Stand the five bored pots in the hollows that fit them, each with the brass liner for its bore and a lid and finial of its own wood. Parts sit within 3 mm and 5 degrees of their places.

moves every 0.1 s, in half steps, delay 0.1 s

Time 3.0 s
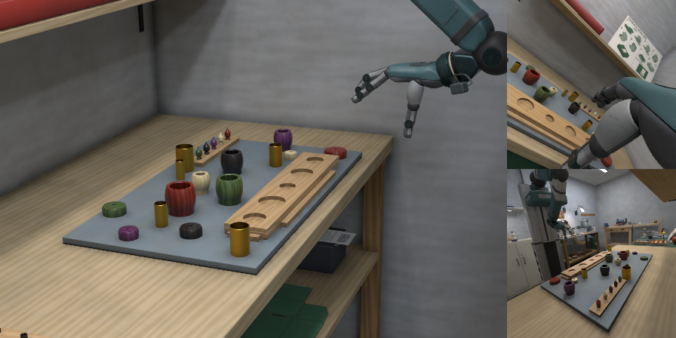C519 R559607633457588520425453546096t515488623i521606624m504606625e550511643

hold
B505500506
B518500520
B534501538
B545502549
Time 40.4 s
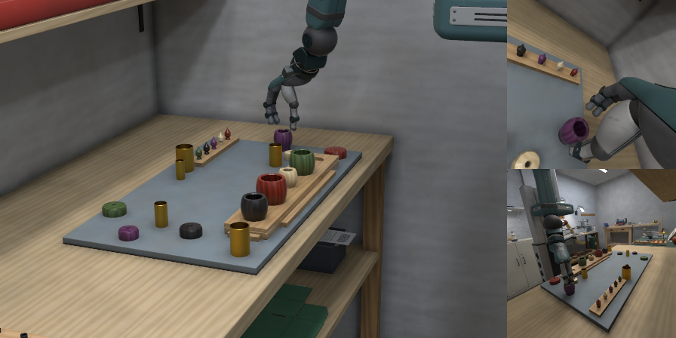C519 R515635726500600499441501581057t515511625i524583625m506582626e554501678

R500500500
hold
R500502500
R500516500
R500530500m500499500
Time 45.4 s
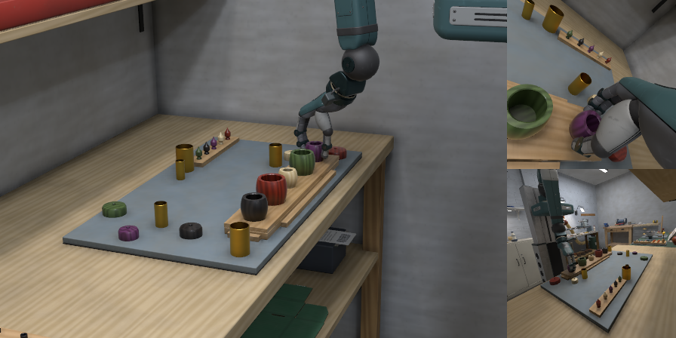C519 R531641689500600500435500576041t515518625i524574626m506574626e549500674

Rt500493500i500507500m500508500
Rt500496500m500505500
Rt500499500
R500498500
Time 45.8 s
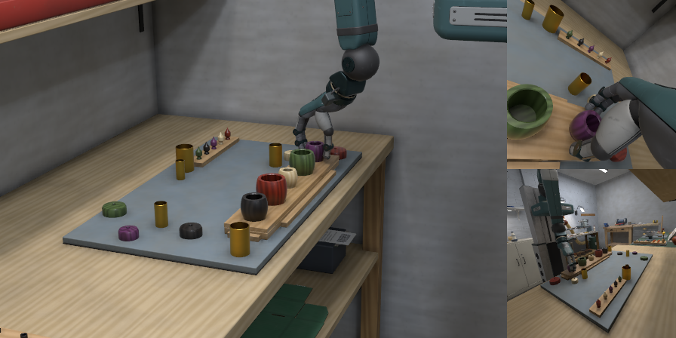C519 R531641689500600500435500576054t515512625i524581626m507581626e549500674

R500488500
R500472500
R500456500
R500448500
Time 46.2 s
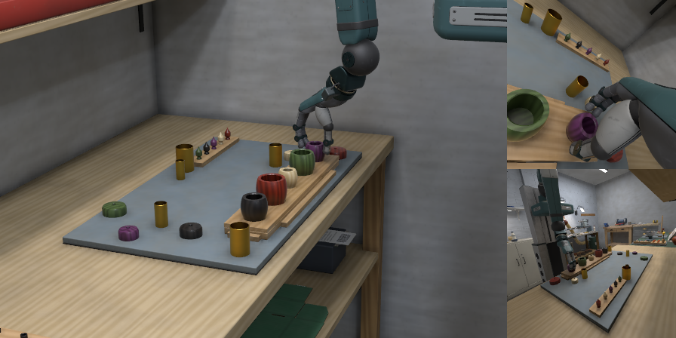C519 R531637689500600500435500576053t515513625i524581626m507581626e549498673

R500464500
R500486500
R500498500
hold
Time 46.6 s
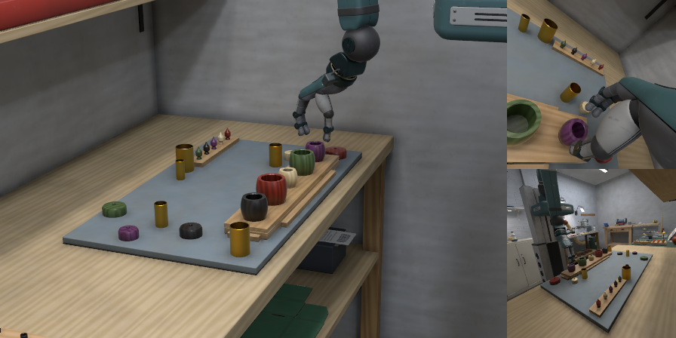C519 R531631689500600500435500576053t515513625i524581626m507581626e551491672

Rm500500499
Rt500498500i499504500m499495498
Rt500490501i497512501m498478488
Rt500481500i495517500m499466469
Rt500479498i494517499m501471460
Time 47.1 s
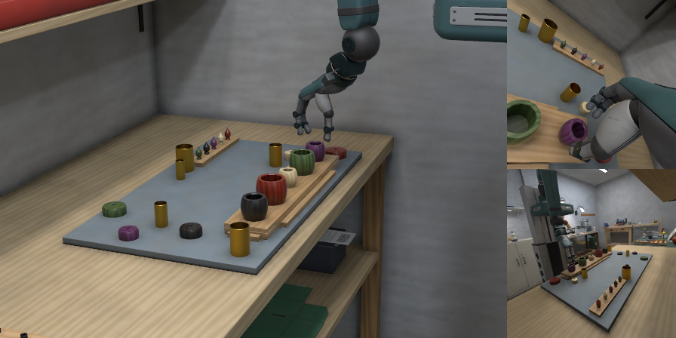C519 R531631689500600500435500576055t515509625i523586626m505572622e551490672

Ri494513497m501485467
Rt500493498m501497481
Ri498503499m500499491
Rm500500495
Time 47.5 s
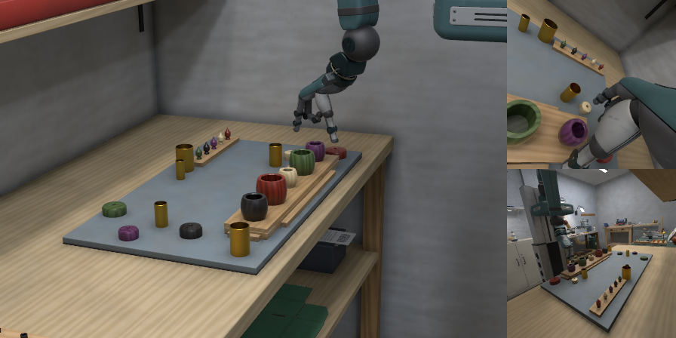C519 R531631689500600500435500576071t515489623i515605624m506544578e551490672

hold
R497500500t500510501i500494502
R479496507500496500500t500516502i500488502
R455494515500494500500t500515501i500488501
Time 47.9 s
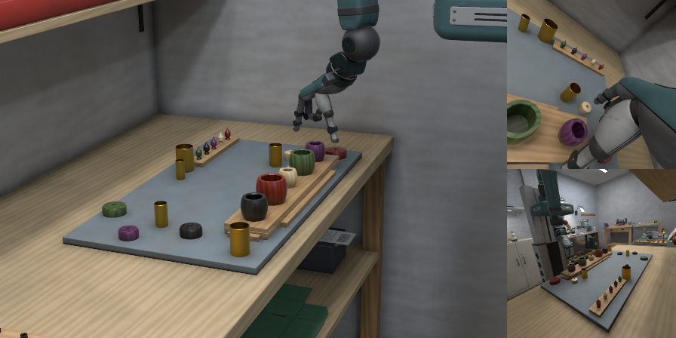C519 R531631689500600500435500576069t515490624i515605624m506543574e551490672

R427498526500490500500t500512500i500489500
R411508531500490500500t500510500i500490500
R421516526500492500500t500513500i500488500
R444520518500494500500i500489500
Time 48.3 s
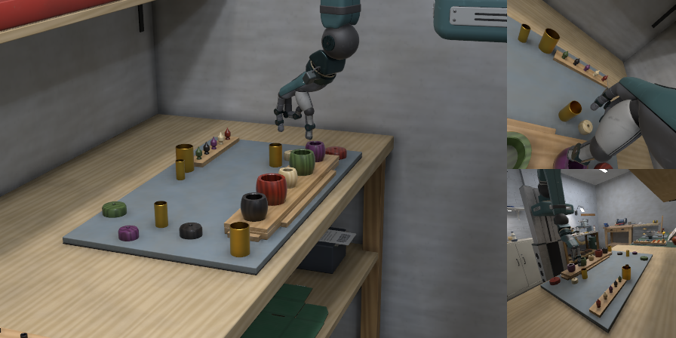C519 R518631694500600500430500572043t515508625i515588626m506543574e547491669

R468516510t500503500i500490500
R483510506501498501500t500502500i500495500
Rt500502500i500497500
Rt500502499i500496499
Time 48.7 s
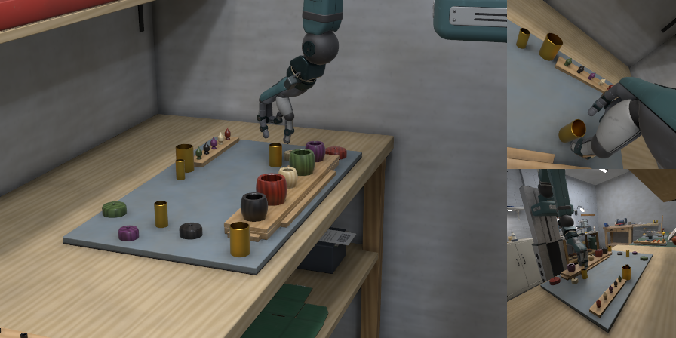C519 R510635697500600500428500570028t515516625i515576626m506543574e544495668

Rt500502500i500499500
R499500499
R499502499t500499500
R501514499t500504499i500495499
R501526499t500501500i500499500
